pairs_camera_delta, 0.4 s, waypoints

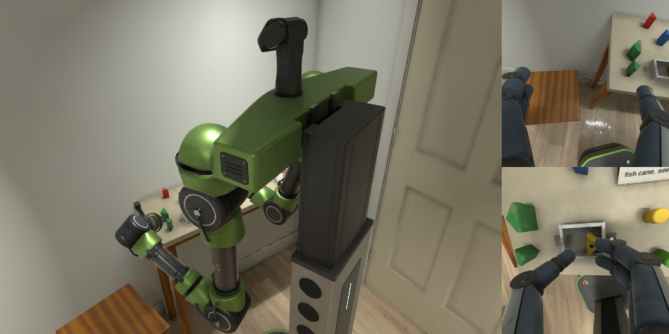R -242 133 1495, -19 79 59, 81 -21 55, 23, tips 0 -21 146, 12 19 146, -12 19 146. L -383 218 1224, -45 26 85, 78 -34 52, 126, tips 0 75 145, 12 -74 147, -12 -74 147. Base. Camera 1791, -3 -86 -51

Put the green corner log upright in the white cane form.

R: position x=-40 y=+27 z=-42 rotation rx=+15.1 ry=-27.8 rz=-1.8 grip=+14 thumb thumb_x=+0 thumb_y=-7 thumb_z=+0 index index_x=+0 index_y=+7 index_z=+0 middle middle_x=+0 middle_y=+7 middle_z=+0 | L: position x=+0 y=+0 z=+0 index index_x=+0 index_y=+0 index_z=+0 middle middle_x=+0 middle_y=+0 middle_z=+0
